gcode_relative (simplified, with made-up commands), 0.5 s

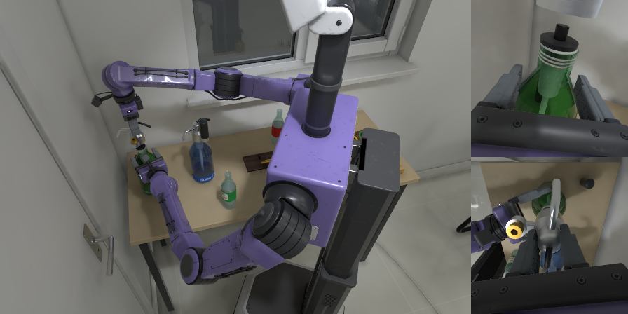R 653 -77 326, 0 0 -100, 69 -73 0, 31. L 655 -81 182, 77 -63 -14, -63 -78 0, 74. Base. Camera 30 630 1075, 24 -65 -72, -95 -32 -2

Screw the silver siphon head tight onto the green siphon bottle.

T1 G91 G1 X-0.4 Y0.9 Z-6.0 A0.4 B-0.3 C0.0 S0.2
T2 G91 G1 X0.0 Y0.0 Z0.0 A0.0 B0.0 C0.0 S64.4
